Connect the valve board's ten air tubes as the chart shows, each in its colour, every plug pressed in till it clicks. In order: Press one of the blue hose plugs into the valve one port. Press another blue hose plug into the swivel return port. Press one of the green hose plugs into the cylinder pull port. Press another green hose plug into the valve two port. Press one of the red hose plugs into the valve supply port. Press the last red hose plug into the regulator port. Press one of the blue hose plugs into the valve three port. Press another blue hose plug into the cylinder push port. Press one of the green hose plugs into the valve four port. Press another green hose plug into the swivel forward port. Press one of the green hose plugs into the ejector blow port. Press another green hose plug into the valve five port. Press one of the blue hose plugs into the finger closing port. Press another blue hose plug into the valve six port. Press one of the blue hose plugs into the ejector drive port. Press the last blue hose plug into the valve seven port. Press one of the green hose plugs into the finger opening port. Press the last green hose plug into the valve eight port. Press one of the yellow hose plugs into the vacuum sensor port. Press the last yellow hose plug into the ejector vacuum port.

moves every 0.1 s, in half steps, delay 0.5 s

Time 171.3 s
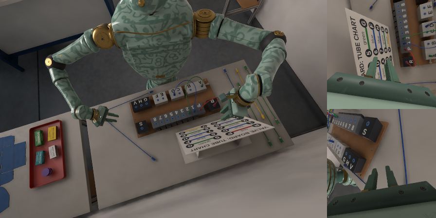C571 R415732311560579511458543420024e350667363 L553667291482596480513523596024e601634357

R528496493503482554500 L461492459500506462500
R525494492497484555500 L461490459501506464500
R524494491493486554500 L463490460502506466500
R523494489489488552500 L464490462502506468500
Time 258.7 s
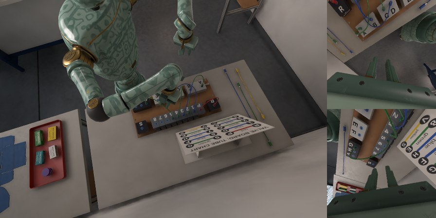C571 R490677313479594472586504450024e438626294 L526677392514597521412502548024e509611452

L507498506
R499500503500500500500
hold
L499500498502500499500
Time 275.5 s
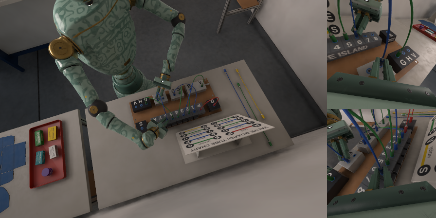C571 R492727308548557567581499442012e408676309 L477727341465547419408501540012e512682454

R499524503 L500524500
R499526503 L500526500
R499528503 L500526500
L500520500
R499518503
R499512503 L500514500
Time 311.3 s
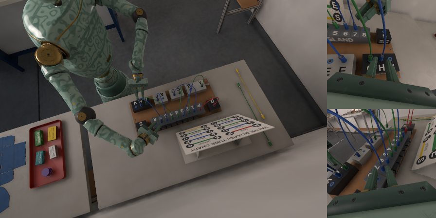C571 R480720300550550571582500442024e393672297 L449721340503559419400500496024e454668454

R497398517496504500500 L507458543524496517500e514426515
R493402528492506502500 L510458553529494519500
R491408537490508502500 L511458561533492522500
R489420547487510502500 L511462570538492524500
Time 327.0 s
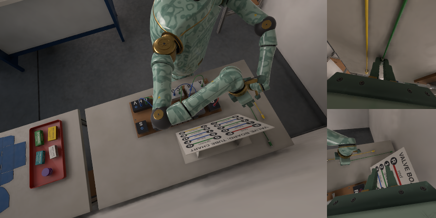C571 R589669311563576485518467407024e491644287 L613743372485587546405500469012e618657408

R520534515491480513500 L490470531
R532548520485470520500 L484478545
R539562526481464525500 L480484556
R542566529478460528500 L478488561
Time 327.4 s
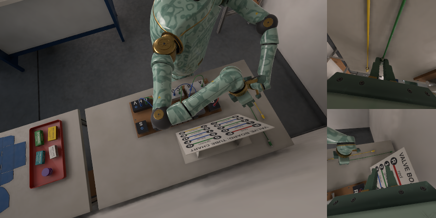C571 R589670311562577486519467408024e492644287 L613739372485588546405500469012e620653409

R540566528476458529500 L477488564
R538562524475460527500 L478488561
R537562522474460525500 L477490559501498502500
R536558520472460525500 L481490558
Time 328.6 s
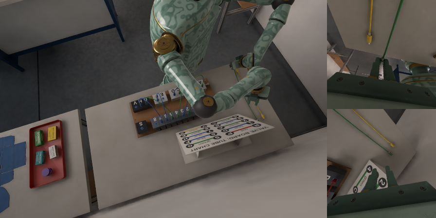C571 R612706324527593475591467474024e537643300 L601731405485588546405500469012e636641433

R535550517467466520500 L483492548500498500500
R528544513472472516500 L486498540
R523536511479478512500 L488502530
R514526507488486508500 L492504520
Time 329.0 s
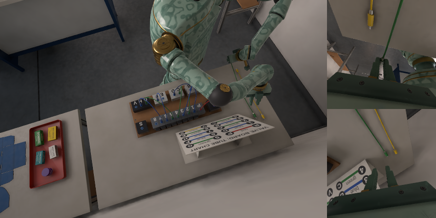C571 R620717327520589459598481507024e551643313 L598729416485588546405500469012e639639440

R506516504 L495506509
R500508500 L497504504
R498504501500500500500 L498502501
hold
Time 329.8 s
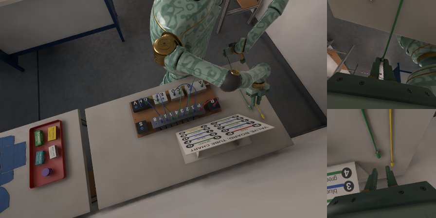C571 R627729330519581445595500532024e562650328 L594730426484588545405500468012e640640446

R496530500
R495538503499500498500
R495540503
R498536501
R498532501
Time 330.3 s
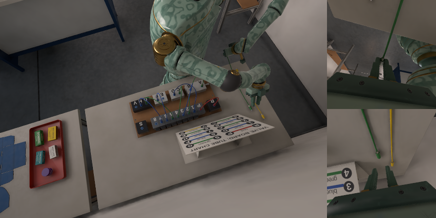C571 R627730330519581445595500532024e562651329 L594730426484588545405500468012e640640446

R498528501
R498520501
R500512500
R500506500
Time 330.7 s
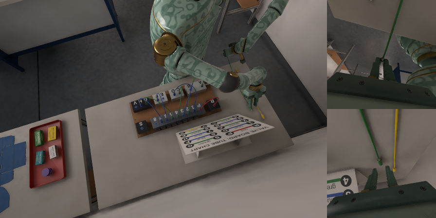C571 R626738330519581444595500532024e562657330 L594730426484588545405500468012e640640446

hold
hold
R500502500501500502477
R500498500
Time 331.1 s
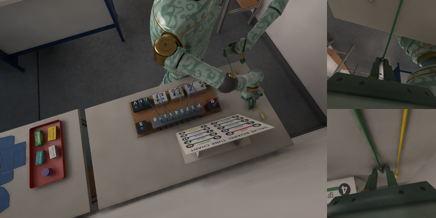C571 R626743330519581444595500532024e562660332 L594730426484588545405500468012e640640446

hold
hold
R498498501
hold
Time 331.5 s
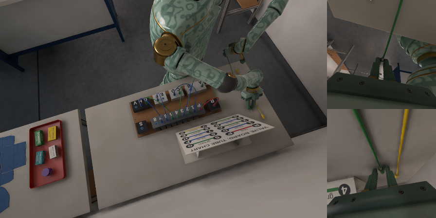C571 R626743330519581444595500532022e562660332 L594730426484588545405500468012e640640446

hold
hold
R498494501 L500494500
R499488503 L501488497
R498476505 L502478495
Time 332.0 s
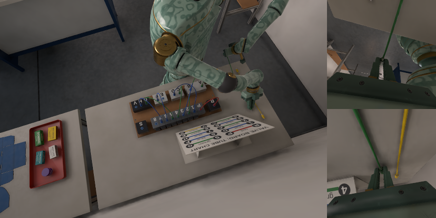C571 R626743330519581444595500532012e562660332 L594730426484588545405500468012e640640446

R497466508501500497500 L501468493
R497450508505502496500 L499456494497502504500
R498436505506504495500e488460470 L499442494494504505500
R499422503511506490500e485452463 L498432496489506510500
R502410499514508487500e478444459 L496424500485506511500
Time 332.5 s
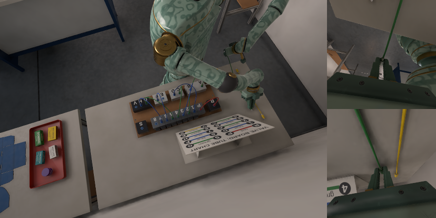C571 R626741331519581444595500532012e562658331 L594727425484588545405500468012e640638447

R504402498517510485500 L494420501484508512500
R502398499518512482500 L496416500481510516500
R498398496520512482500 L494418496479510517500
R495400494523512483500 L492418493478510515500
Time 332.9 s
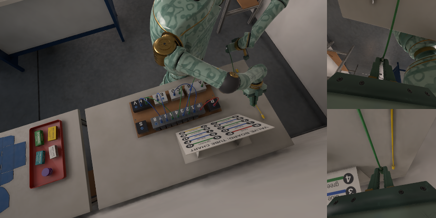C571 R626728332522583448595493530012e560649325 L595716424482589541405495470012e640631452

R490400487524512484500 L489420485478512515500
R480406481524512484500 L485424478478512515500
R470410474525512483500 L484426470476510514500
R462416467525514483500e425484445 L481430465476510514500
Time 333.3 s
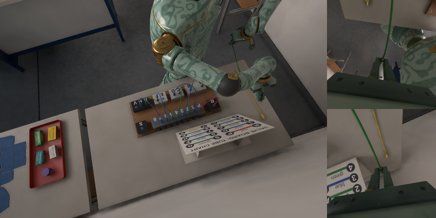C571 R626707332529586457595478521012e554637316 L594698424476592530404482478012e639622467

R454422460526514485500 L478436458473512513500e492484506
R445428455527514487500 L477442451473512513500
R437436450529514486500 L476446445470512512500
R431444449531516485500 L475454443470512512500
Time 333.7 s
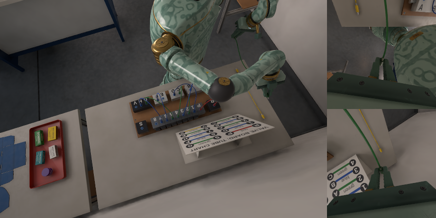C571 R622686328537588470593464507012e542629306 L591682419469594516405470491012e637618476

R429456448532516487500 L478464440469512510500
R424468448533514491500 L481472436467512509500
R420480447535514490500 L481482432467510509500
R416490449535514490500 L482490429466510507500
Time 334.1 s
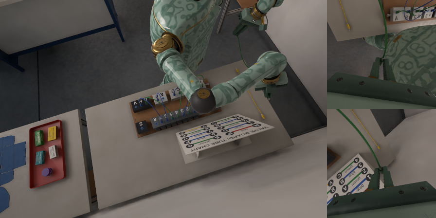C571 R611670319544588484588454490012e523628295 L586669409461592500408462506012e635615476

R412496451534514493500 L484494428467510505500
R410498454535514494500 L484496425467510505500e508516465
R410500459533512495500 L487498422466510503500e506516462
R412500464533512495500 L489498417466508503500e505520455
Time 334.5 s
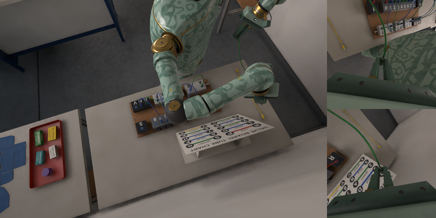C571 R595663308551586499582451469012e500633288 L582663396455588483412459524012e637617471

R421500478531510496500 L487498413468506502500e502518448
R429500490530510499500 L485498408471506500500
R441500506527508501500 L480500403476506500500
R450498515524506500500 L479498399476504500500
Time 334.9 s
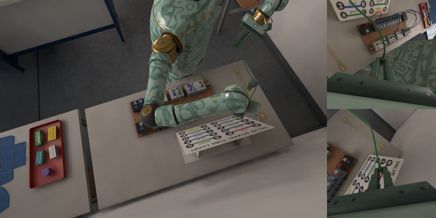C571 R577662298556581514575457450012e477639289 L579662380450580467416464540012e638620463

R449500513524506500500 L476498398475504499500
R441498506527506501500 L476498398472504498500
R430496487531508501500 L475498401468504498500
R423496473534508502500 L475498406466504498500
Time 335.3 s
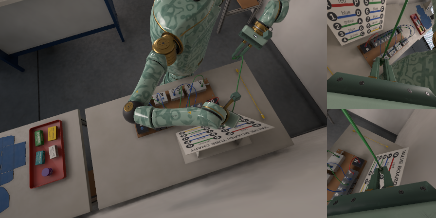C571 R562661296559576527570467437012e461642294 L576661361447572455419472551012e638624449

R423496468532508502500 L477498415468502498500
R430498469529506504500 L481498427471502496500
R449498478521504503500 L487498449479502497500
R469498486514502502500 L492498469488500497500
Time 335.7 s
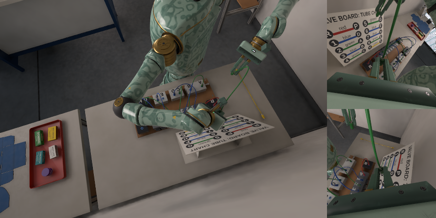C571 R549661296561569538567481428012e450643299 L570661339446563444421484559012e635628434

R486500493 L498500486493500499500
hold
hold
hold
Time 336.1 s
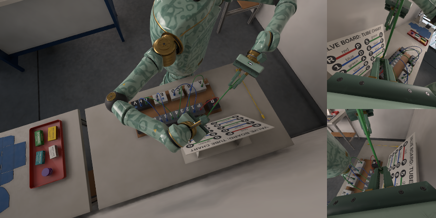C571 R535661290562561549563497423012e444643304 L566660324446552434422498563012e631634424

hold
hold
B498499501
B494497504
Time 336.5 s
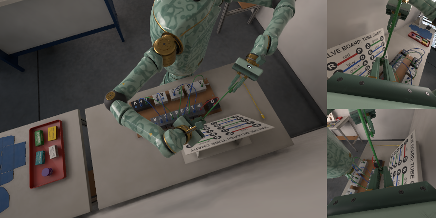C571 R533661289562560550563500422012e443643305 L566660322446550432422500563012e630635423

B489495506
B484493509
B480492511
B476489514
B472487516
B468486518
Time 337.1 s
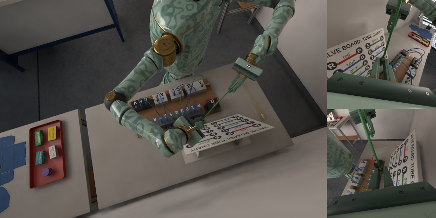C571 R533661289561561551564500423012e442643304 L565660322446550432422500562012e628635424

B464484520
B461482521
B457481523
B456480525
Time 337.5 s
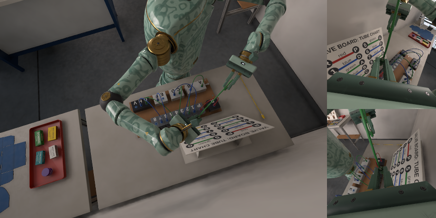C571 R528661292560561553566500425012e436643304 L559660326449550430419500559012e617635431

B454478527
B451477528
B450477528
B448477529
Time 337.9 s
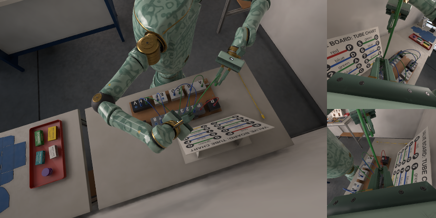C571 R518661296556561556571500429012e426643302 L548660332453550427416500554012e599635441

B448477529
B448476528
B448475529
B449476529
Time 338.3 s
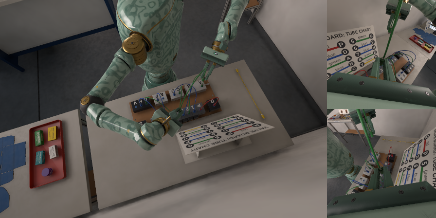C571 R507661300552561561576500435012e414643299 L533660339459550424412500547012e575635451

B450477528
B451478527
B452478527
B456480525
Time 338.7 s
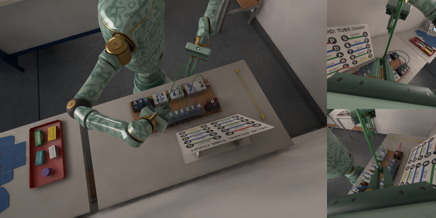C571 R493661305546561565581500442012e401643295 L516660345466550421408500540012e548635460

B459481523
B461482522
B464484520
B468486518
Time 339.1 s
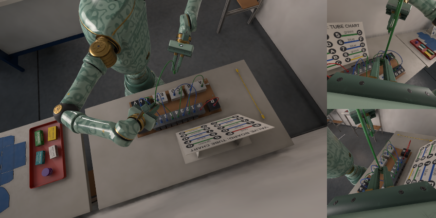C571 R480661307541561568586500449012e389643290 L500660350472550418405500532012e522635467

B472487516
B475489514
B480491511
B484493508
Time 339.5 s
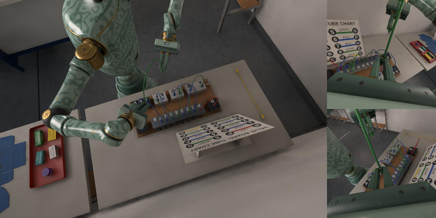C571 R469661308536560571589500455012e380643286 L486660352478550416403500525012e501635471

B489495506
B493497504
hold
hold
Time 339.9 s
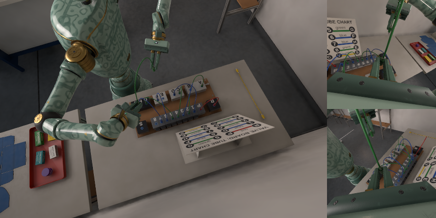C571 R462661309533560573591500459012e374643283 L477660353482550415402500521012e488635472

hold
hold
hold
R498500501 L498500501
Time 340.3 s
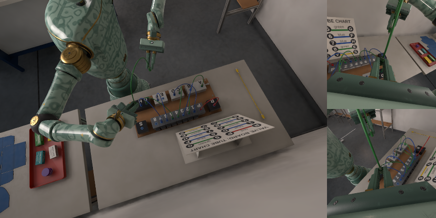C571 R459661309532560573592500460012e373643281 L473660353483550415402500519012e484635473

R503508501 L503508501
R505520502 L505520502
R510542502 L508542503
R514562502 L511562504500498500500
R514580502 L512580503
